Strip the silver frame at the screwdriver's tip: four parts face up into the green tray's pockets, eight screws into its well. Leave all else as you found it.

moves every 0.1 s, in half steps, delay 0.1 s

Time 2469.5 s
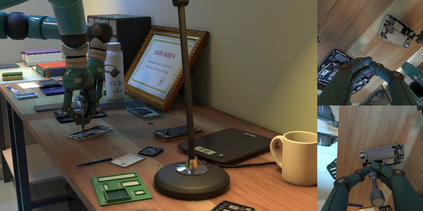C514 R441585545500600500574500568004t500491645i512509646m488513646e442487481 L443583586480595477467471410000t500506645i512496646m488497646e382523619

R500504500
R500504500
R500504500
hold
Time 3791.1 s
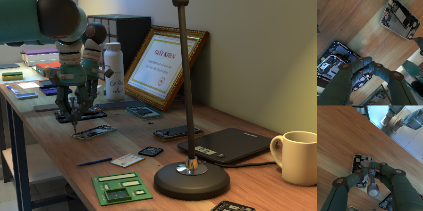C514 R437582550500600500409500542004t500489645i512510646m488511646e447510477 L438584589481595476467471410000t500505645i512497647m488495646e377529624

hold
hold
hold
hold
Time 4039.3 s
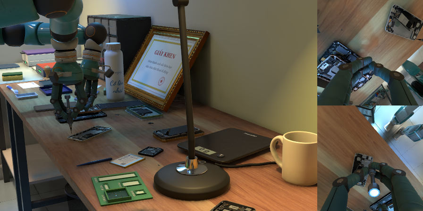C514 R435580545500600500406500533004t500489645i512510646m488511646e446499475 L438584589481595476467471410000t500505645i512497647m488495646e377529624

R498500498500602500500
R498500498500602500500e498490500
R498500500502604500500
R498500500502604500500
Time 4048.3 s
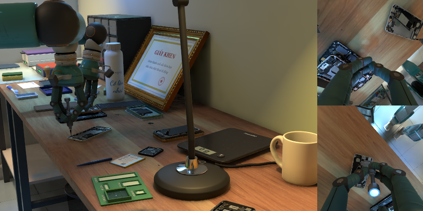C514 R435582545500600500403500525004t500489645i512510646m488511646e448513472 L438584589481595476467471410000t500505645i512497647m488495646e377529624

R500490500
hold
hold
hold
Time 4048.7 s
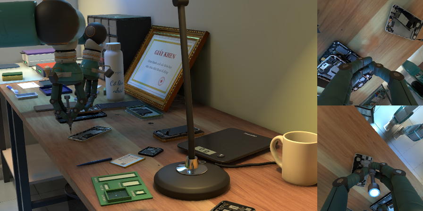C514 R435580545500600500403500525004t500489645i512510646m488511646e448513472 L438584589481595476467471410000t500505645i512497647m488495646e377529624

R498500500500542500500
R498500500500582500500
R498500500500600500500
R498500498500602500500e500496500
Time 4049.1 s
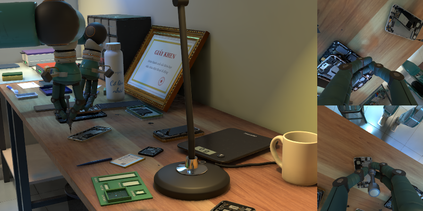C514 R434580545500600500426500567004t500489645i512510646m488511646e448513472 L438584589481595476467471410000t500505645i512497647m488495646e377529624

R498500498500602500500
R498500500500600500500
R498500500500600500500
R498500500500602500500e500496500
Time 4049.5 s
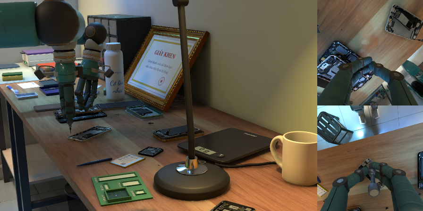C514 R434580545500600500491500600004t500489645i512510646m488511646e448513472 L438584589481595476467471410000t500505645i512497647m488495646e377529624

R498500500500602500500
R500500502500602500500
R500500502500602500500
R500500502500602500500e500496500
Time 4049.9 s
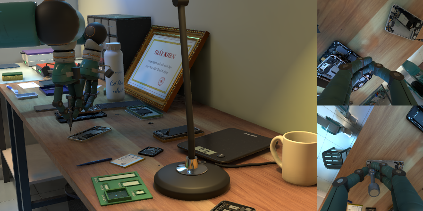C514 R434580545500600500561500579004t500489645i512510646m488511646e448513472 L438584589481595476467471410000t500505645i512497647m488495646e377529624

R498500502500602500500
R498498502500602498500
R500500502500600500500
R500500502500600500500
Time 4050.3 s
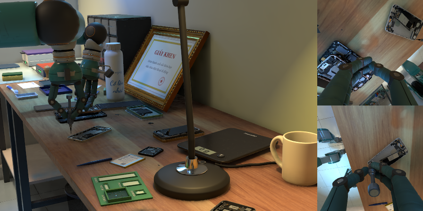C514 R434580546500600500599500516004t500489645i512510646m488511646e448513473 L438584589481595476467471410000t500505645i512497647m488495646e377529624

R502500502500602500500e500496500
R500500502500602500500
R502500500500602498500
R502500500500594498500
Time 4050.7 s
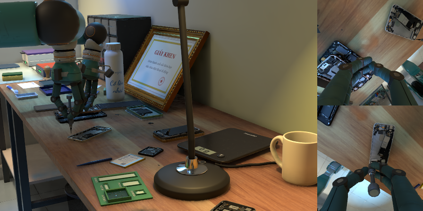C514 R434580546499600500588500453004t500489645i512510646m488511646e447513473 L438584589481595476467471410000t500505645i512497647m488495646e377529624

R500502502500560500500
R498506502
R498508500500504500500
R500508500
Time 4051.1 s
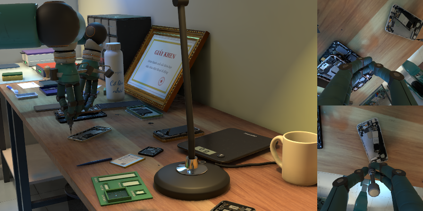C514 R434581546500600500566500424004t500489645i512510646m488511646e448514473 L438584589481595476467471410000t500505645i512497647m488495646e377529624

R500506500
R500504500
R500504500
hold
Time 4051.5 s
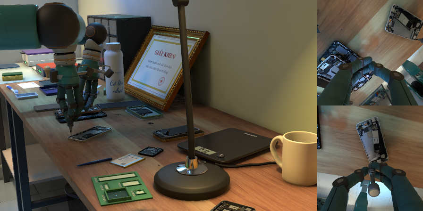C514 R434582546500600500565500424004t500489645i512510646m488511646e448515473 L438584589481595476467471410000t500505645i512497647m488495646e377529624

R500502500
hold
hold
hold
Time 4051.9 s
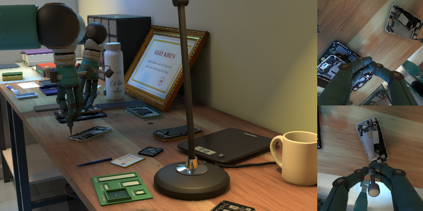C514 R434582546500600500565500424004t500489645i512510646m488511646e447515473 L438584589481595476467471410000t500505645i512497647m488495646e377529624

hold
hold
hold
hold
hold
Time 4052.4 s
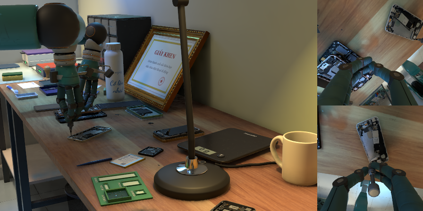C514 R434582546500600500565500424004t500489645i512510646m488511646e448515473 L438584589481595476467471410000t500505645i512497647m488495646e377529624

hold
hold
hold
hold
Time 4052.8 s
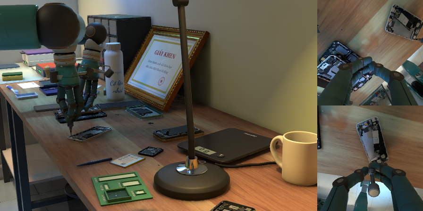C514 R434582546500600500565500424004t500489645i512510646m488511646e448515473 L438584589481595476467471410000t500505645i512497647m488495646e377529624

R500498500
R500494500e500490500
hold
hold
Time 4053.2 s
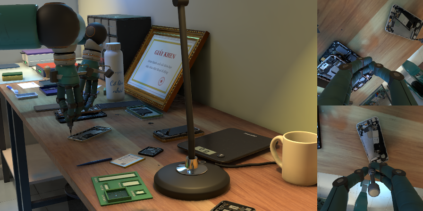C514 R434582546500600499565500424004t500489645i512510646m488511646e448514474 L438584589481595476467471410000t500505645i512497647m488495646e377529624

R502502500
hold
R500504500
R500504500
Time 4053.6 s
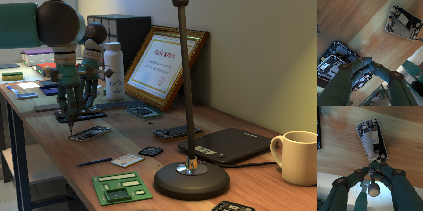C514 R434582546500600500565500424004t500489645i512510646m488511646e448514473 L438584589481595476467471410000t500505645i512497647m488495646e377529624

R500504500
R500504500
hold
hold
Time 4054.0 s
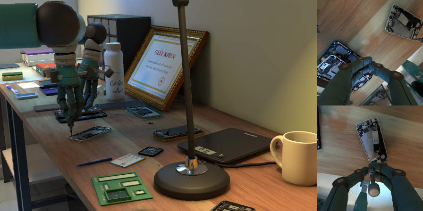C514 R434582546500600500565500424004t500489645i512510646m488511646e448514474 L438584589481595476467471410000t500505645i512497647m488495646e377529624

hold
hold
hold
hold
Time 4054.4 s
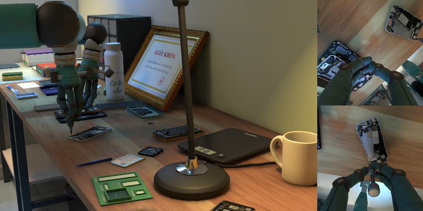C514 R434582546500600500565500424004t500489645i512510646m488511646e447514474 L438584589481595476467471410000t500505645i512497647m488495646e377529624

hold
hold
hold
hold
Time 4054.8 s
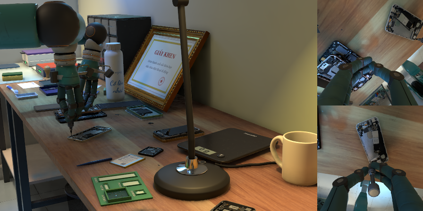C514 R434582546500600500565500424004t500489645i512510646m488511646e447514474 L438584589481595476467471410000t500505645i512497647m488495646e377529624

hold
hold
hold
hold
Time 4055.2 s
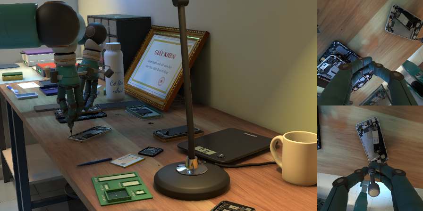C514 R434582546500600500565500424004t500489645i512510646m488511646e448514474 L438584589481595476467471410000t500505645i512497647m488495646e377529624

hold
R500504500500468500500
R498504500500436500500
R498504498500412500500
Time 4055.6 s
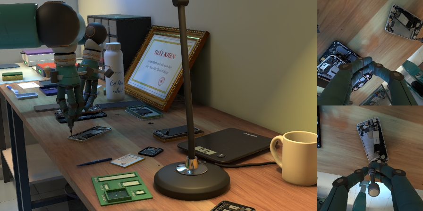C514 R434582546500600500576500435004t500489645i512510646m488511646e448514474 L438584589481595476467471410000t500505645i512497647m488495646e377529624

R498504498500398500500e500496500
R500504498500390502500
R500504498498390502500
R499504496498390500500
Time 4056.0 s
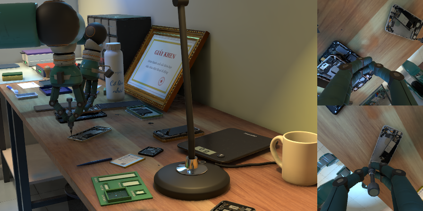C514 R434582546500600500600500503004t500489645i512510646m488511646e448514473 L438584589481595476467471410000t500505645i512497647m488495646e377529624

R500504498500388500500e500496498
R500504498500388500500
R500504498500390502500
R502504498500390502500
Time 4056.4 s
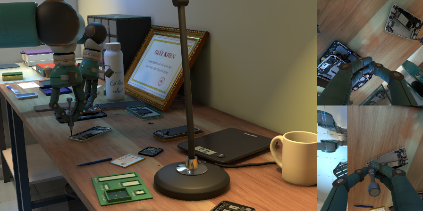C514 R434582546500600500574500568004t500489645i512510646m488511646e447513473 L438584589481595476467471410000t500505645i512497647m488495646e377529624

R502504498500390500500e500496498
R502504498500390500500
R502504498498396500500
R502504498498434500500
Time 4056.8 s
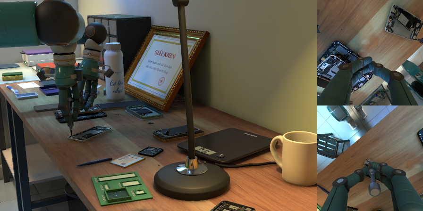C514 R434582545500600500493500600004t500489645i512510646m488511646e447513473 L438584589481595476467471410000t500505645i512497647m488495646e377529624

R500504498500474500500
hold
hold
hold
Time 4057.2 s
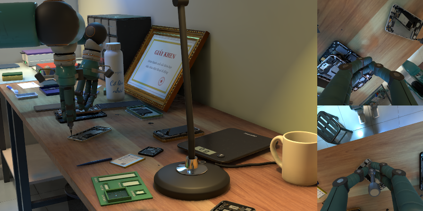C514 R434582545500600500473500596004t500489645i512510646m488511646e447513472 L438584589481595476467471410000t500505645i512497647m488495646e377529624

hold
hold
hold
hold
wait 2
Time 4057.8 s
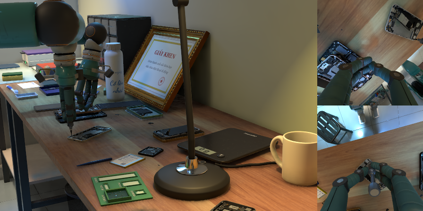C514 R434582545500600500473500596004t500489645i512510646m488511646e447513472 L438584589481595476467471410000t500505645i512497647m488495646e377529624

R502504500498470500500
R502504500498436500500
R502504498500410500500e500496500
R502504498500396502500
